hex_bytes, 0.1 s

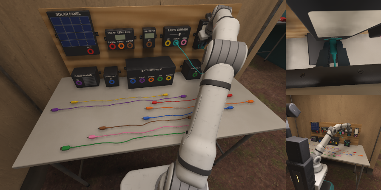R 381 317 786, 8 86 51, 97 -17 14, 13. Base. Head -8 44. Camera 550, 0 70 72, 100 0 0

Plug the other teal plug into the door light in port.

800800800800800800FFF800800800800800
